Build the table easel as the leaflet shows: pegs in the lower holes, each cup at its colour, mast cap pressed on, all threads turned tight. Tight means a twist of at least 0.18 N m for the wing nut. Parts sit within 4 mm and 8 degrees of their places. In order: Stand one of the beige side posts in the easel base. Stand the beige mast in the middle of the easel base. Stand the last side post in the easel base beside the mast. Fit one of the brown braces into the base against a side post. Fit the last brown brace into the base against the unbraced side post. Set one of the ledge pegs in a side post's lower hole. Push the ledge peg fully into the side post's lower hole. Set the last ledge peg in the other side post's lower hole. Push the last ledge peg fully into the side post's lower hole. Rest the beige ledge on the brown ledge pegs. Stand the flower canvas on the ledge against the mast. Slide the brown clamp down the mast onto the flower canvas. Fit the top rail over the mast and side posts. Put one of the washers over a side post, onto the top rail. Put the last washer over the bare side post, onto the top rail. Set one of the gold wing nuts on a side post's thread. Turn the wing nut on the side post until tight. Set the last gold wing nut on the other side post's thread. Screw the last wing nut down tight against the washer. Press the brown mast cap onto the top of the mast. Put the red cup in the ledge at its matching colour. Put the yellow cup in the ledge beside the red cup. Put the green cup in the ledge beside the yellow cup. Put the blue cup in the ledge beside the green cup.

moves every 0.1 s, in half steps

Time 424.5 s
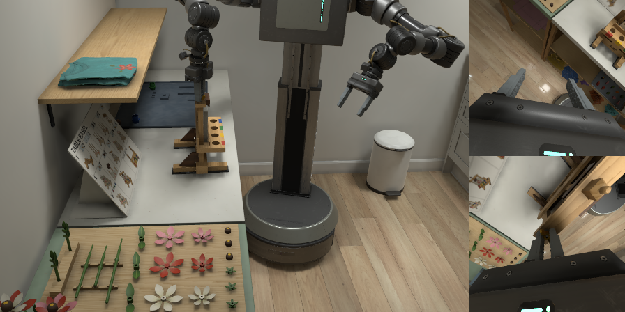C531 R472663623499600499560501580013e453575679 L603667612449578464441499581082e695625656

R500500500499624498500e500500500
R500500500500624497500e502500499
R500500500500624497500e502500499
R500500500502614499534
R500500500500574500500e500502500
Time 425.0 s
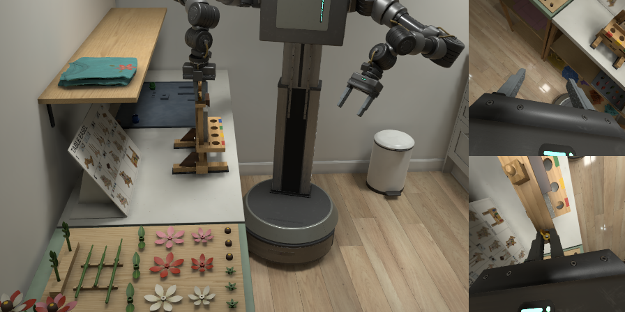C531 R472663623499600500599501487013e454576679 L603667612449578464441499581082e695626656

hold
hold
hold
hold
R498500501500492500500
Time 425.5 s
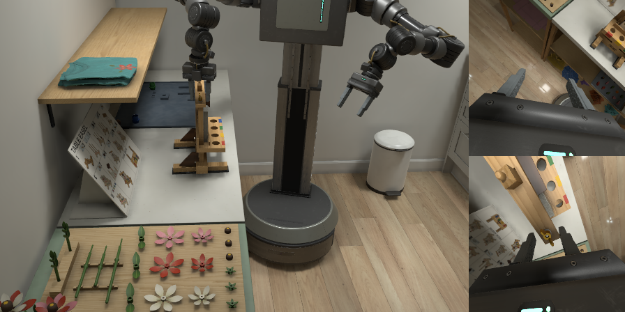C531 R472663623499600499598501482047e454575679 L603667612449578464441499581082e695626656

R498500501500450500500
R500500500500406500500
R500500500500382500500e508474501
R500498500501376502500
R500498500501376502500e508490497
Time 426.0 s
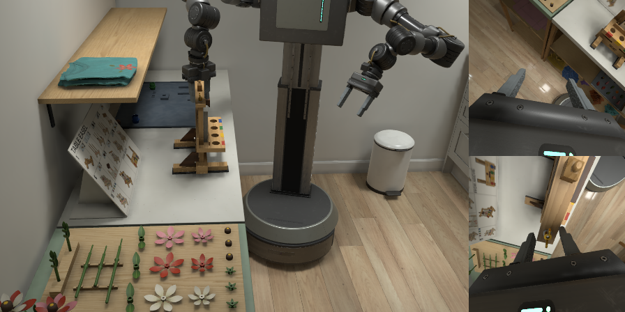C531 R472663623499600499575501567047e455571679 L603667612449578464441499581082e695625656

R503500500500378500500
R500500500500378500500e497500502
R498500501498376501500e497500502
R498500501498376501500
R500500500500378503500e498502501
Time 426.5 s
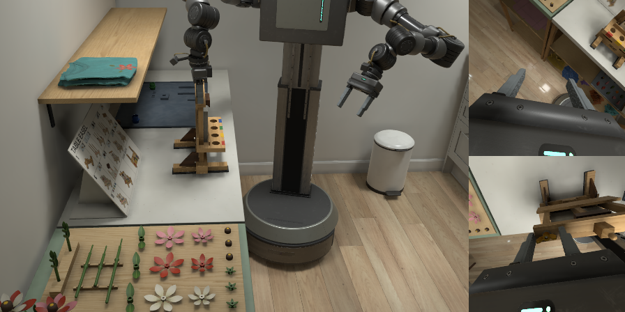C531 R472663623500600499473501596047e455570679 L603667612449578464441499581082e695626656

R502498499501378502500
R500500500501378502500e500506497
R500498500500374500500
R501502502500384500461e497506500
R500500500500426500500
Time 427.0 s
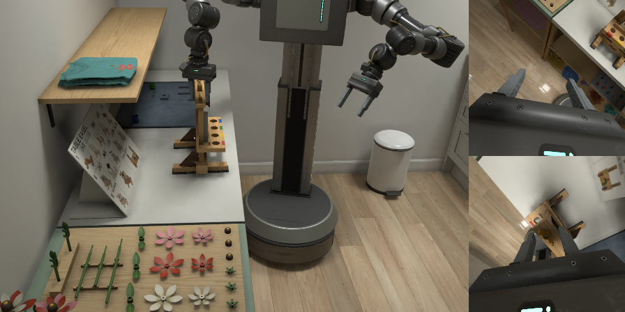C531 R472663623500600499403501524047e455571679 L603667612449578464441499581082e695625656

R500500500500472500500
R500498500
hold
R498500501500500500500
hold
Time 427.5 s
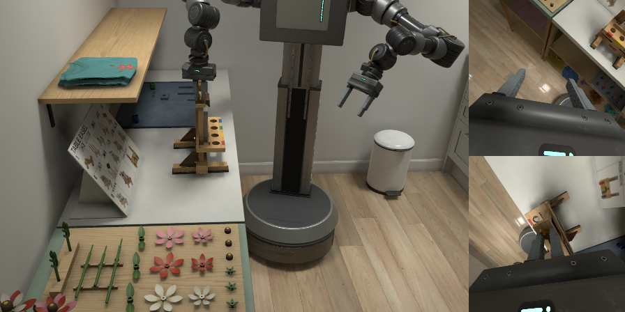C531 R472663623500600499402500518013e455571679 L603667612449578464441499581082e695625656

hold
R500500500500508500500
R500500500500550500504
R500500500500596500500
R500500500500618500500
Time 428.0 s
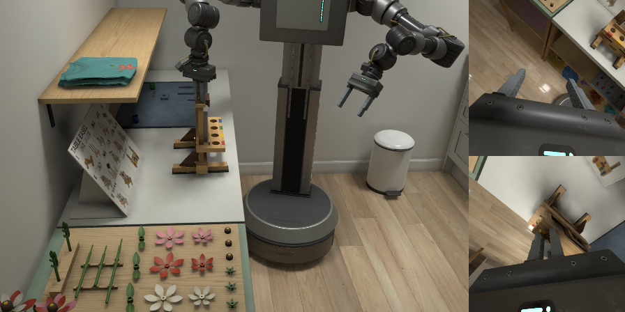C531 R472663623500600499420500560013e454573679 L603667612449578464441499581082e695625656

R500500500499622498500
R500500500499622498500e497508500
R501500502500624497500e502498499
R501500502500624497500e503496498
R501500502499624498500e498500501
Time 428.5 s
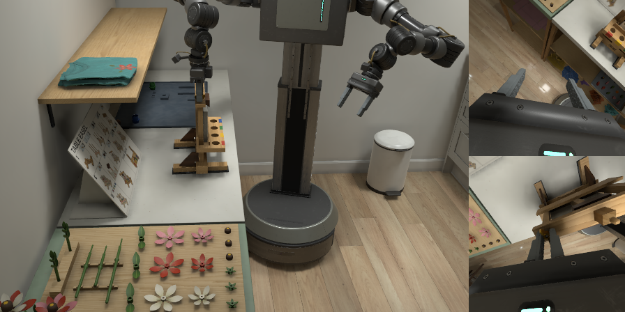C531 R472663623500600499519501598013e453575679 L603667612449578464441499581082e695625656

R500500500500624500500e503500498
R500500500502624499500e503502498
R500500500500624497500e503498498
R500500500499624498500e500500500
R500500500500624500500e500502500
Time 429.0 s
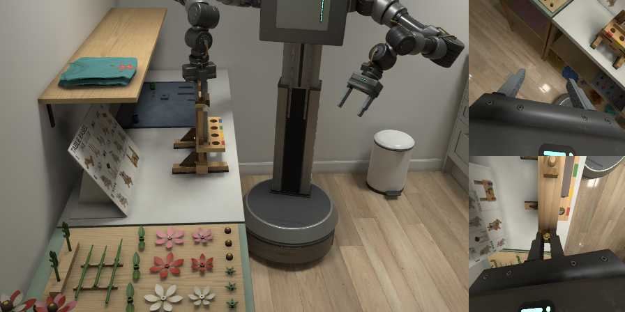C531 R472663623499600499597501526013e454575679 L603667612449578464441499581082e695626656

R500500500499616498534
R500500500499574498500e497506500
hold
R500500500500504500500
hold
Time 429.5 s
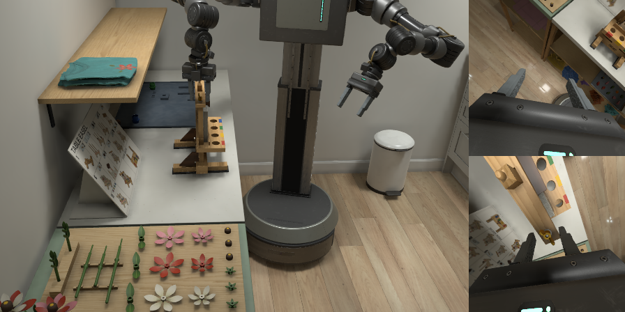C531 R472663623499600499598500481047e453576679 L603667612449578464441499581082e695625656

hold
R501500502500492500500
R500500500500450500500
R500500500501404502500
R500498500501382502500e510476500
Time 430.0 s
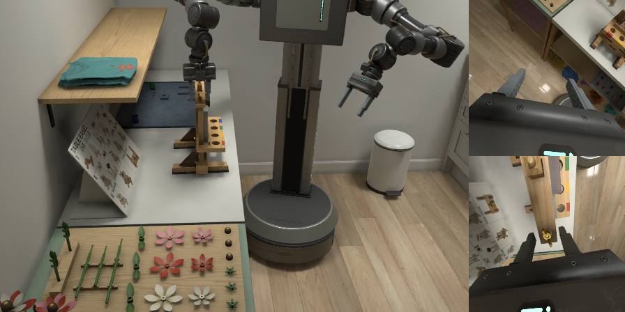C531 R472664623499600499599501516047e454575679 L603667612449578464441499581082e695625656

R500498500500378500500
R500500503500376500500
R500500500501376502500
R500500500501376502500e504494499
R500498500498376501500
